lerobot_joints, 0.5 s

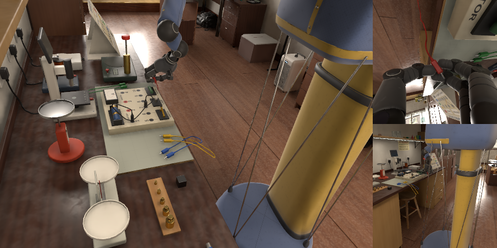R joints 65 55 -115 113 -73 -64 148, 550 -492 796, 34 -49 -80, 94 24 25, 0, tips 0 -9 156, 15 15 159, -15 2 157. Torso joints 892. Base. Camera 733 730 1431, -24 -77 -59, -97 23 9
{"j1.pos": 65.3, "j2.pos": 55.3, "j3.pos": -115.1, "j4.pos": 113.3, "j5.pos": -73.1, "j6.pos": -63.9, "j7.pos": 147.9, "grip.pos": 0, "thumb_x.pos": 0.0, "thumb_y.pos": -9.1, "thumb_z.pos": 155.8, "index_x.pos": 15.2, "index_y.pos": 15.1, "index_z.pos": 159.5, "middle_x.pos": -15.2, "middle_y.pos": 2.4, "middle_z.pos": 156.6, "t1.pos": 891.9, "forward.pos": 0.0, "left.pos": 0.0, "turn_left.pos": 0.0}

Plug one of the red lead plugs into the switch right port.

{"j1.pos": 66.3, "j2.pos": 55.8, "j3.pos": -113.9, "j4.pos": 115.3, "j5.pos": -78.3, "j6.pos": -63.2, "j7.pos": 151.7, "grip.pos": 0, "thumb_x.pos": 0.0, "thumb_y.pos": -0.4, "thumb_z.pos": 152.0, "index_x.pos": 15.2, "index_y.pos": 0.9, "index_z.pos": 152.7, "middle_x.pos": -15.2, "middle_y.pos": -2.4, "middle_z.pos": 153.7, "t1.pos": 891.9, "forward.pos": 0.0, "left.pos": -0.1, "turn_left.pos": 0.0}
